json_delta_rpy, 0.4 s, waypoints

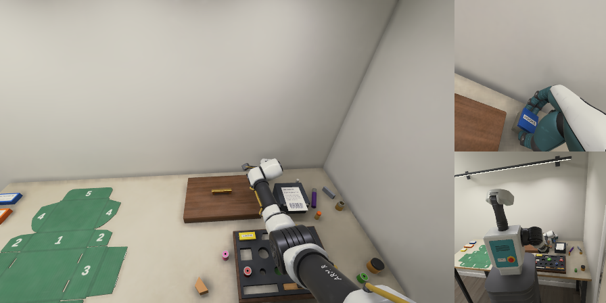R 656 -356 26, 16 -7 -99, 90 -40 17, 34, tips 15 23 124, 24 72 125, 6 72 125, -10 40 61, -21 39 55. Base. Camera 76 -25 706, 75 -19 -63, -25 -97 0

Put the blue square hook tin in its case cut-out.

{"arm": {"position": {"x": 0.0, "y": 0.0, "z": 20.0}, "rotation": {"roll": -0.1, "pitch": 0.1, "yaw": 0.4}, "grip": 0.20, "thumb": {"thumb_x": 0.8, "thumb_y": 12.0, "thumb_z": -2.7}, "index": {"index_x": -0.6, "index_y": -5.8, "index_z": -1.0}, "middle": {"middle_x": -0.2, "middle_y": -6.6, "middle_z": -1.8}, "ring": {"ring_x": 0.0, "ring_y": 0.5, "ring_z": -2.7}, "little": {"little_x": 0.3, "little_y": -0.1, "little_z": -0.7}}, "base": {"forward": -0.4, "left": 0.1, "turn_left": 0.0}}
